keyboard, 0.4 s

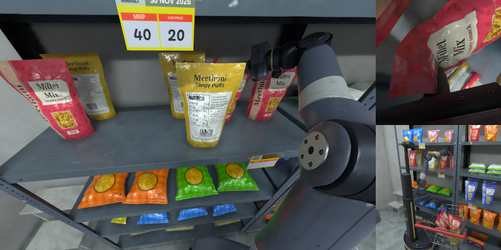R 176 129 525, -75 36 55, -1 83 -55, 2. Base. Head 13 38. Camera 1616, 0 61 79, 100 0 0

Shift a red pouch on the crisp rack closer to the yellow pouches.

> d1 r8 w5 k1 z51
